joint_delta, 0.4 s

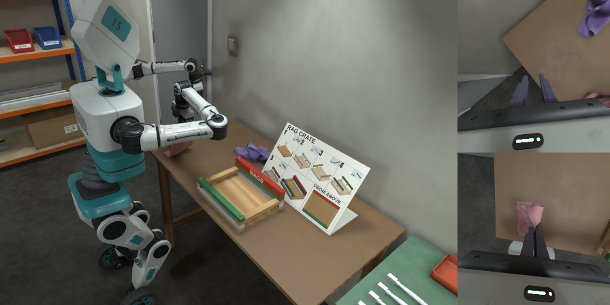R joints 90 20 -80 110 -87 93 -91, 367 -5 130, 0 11 -99, 2 -99 -11, 4. L joints 91 33 -82 75 85 -81 13, 623 172 139, 27 -15 -95, -49 -87 0, 30. Torso joints 305. Base. Camera -269 -1211 941, 51 66 -56, 81 -59 4

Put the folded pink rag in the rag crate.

R558569579482594568439496 B500500500
